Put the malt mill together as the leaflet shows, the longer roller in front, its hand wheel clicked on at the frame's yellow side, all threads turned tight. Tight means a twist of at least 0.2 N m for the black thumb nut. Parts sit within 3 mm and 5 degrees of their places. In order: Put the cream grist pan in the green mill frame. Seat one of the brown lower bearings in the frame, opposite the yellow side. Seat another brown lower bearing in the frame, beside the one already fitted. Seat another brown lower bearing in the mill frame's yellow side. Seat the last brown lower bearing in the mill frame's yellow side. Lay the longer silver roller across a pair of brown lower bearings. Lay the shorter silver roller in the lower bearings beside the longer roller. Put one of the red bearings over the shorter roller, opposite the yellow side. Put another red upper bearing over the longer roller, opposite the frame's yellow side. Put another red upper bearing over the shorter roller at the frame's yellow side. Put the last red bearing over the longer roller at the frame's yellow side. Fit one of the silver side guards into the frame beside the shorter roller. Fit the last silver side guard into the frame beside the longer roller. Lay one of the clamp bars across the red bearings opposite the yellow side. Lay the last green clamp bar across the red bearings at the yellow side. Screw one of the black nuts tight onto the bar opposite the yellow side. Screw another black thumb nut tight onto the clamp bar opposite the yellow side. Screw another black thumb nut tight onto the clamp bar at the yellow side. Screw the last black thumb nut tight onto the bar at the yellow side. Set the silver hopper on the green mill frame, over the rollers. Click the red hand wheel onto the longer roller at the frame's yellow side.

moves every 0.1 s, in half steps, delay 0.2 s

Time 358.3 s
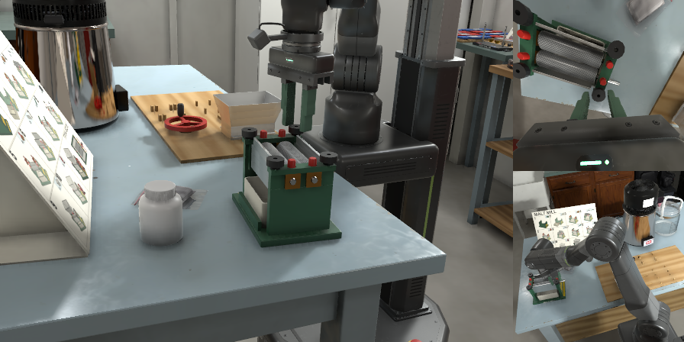C521 R519573491500600499428500570034e554471565

R501498502501382502500
R501500502500380500500
R499500503500380500500
R499498503500382500500
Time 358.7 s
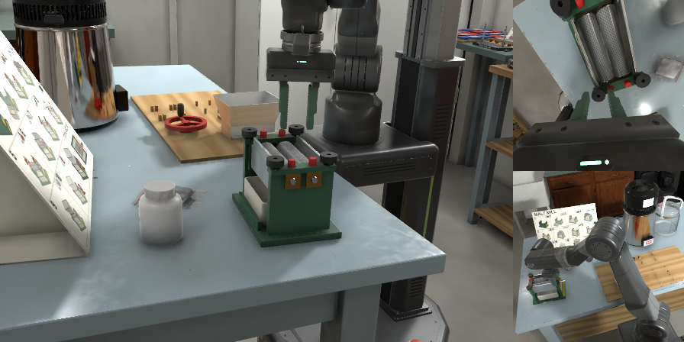C521 R519573491499600500401499488034e554471565

R501498502500382500500
R501498502500382500500
R501498502501380502500
R499498503501380502500
